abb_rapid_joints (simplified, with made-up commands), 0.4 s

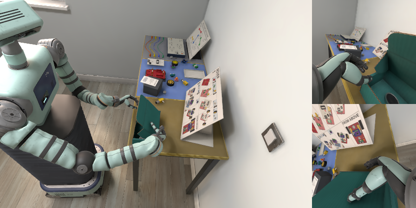R joints 53 22 -15 58 98 -82 88, 626 -70 902, -20 95 -24, 69 -4 -72, 81, tips 13 -11 103, 18 89 104, 4 89 106. L joints 19 1 -35 112 -20 -100 152, 507 81 910, 81 -27 -52, -34 -94 -5, 20, tips 13 -23 104, 17 -55 105, 3 -56 105. Torso joints 245. Base. Camera 520 -601 1691, 10 66 -74, 99 -5 9
T_ROB_R: MoveAbsJ [53.4,21.7,-15.0,58.1,97.6,-82.3,87.7], v10, fine, tool0;
T_ROB_R: g_MoveTo 80.6;
T_ROB_R: Set_thumb [13.1,-10.7,103.1];
T_ROB_R: Set_index [17.7,88.8,103.9];
T_ROB_R: Set_middle [3.8,89.4,105.6];
T_ROB_L: MoveAbsJ [19.0,0.8,-35.3,111.9,-19.6,-99.9,151.5], v10, fine, tool0;
T_ROB_L: g_MoveTo 19.7;
T_ROB_L: Set_thumb [13.2,-23.2,104.3];
T_ROB_L: Set_index [17.4,-55.4,105.1];
T_ROB_L: Set_middle [3.3,-55.6,104.9];
Set_torso [245.2];
Set_base [0.0,0.0,0.0];

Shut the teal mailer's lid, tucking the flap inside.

T_ROB_R: MoveAbsJ [53.3,21.6,-15.0,58.1,97.4,-82.1,87.5], v10, fine, tool0;
T_ROB_R: Set_thumb [11.4,-9.9,103.2];
T_ROB_R: Set_index [17.5,88.1,104.5];
T_ROB_R: Set_middle [3.8,89.6,105.6];
T_ROB_L: MoveAbsJ [20.5,6.9,-43.6,115.7,-24.4,-99.8,146.4], v100, fine, tool0;
T_ROB_L: g_MoveTo 19.5;
T_ROB_L: Set_thumb [12.2,-23.2,104.3];
T_ROB_L: Set_index [17.4,-55.5,105.1];
T_ROB_L: Set_middle [3.4,-55.6,104.9];
Set_base [0.0,-0.1,0.0];
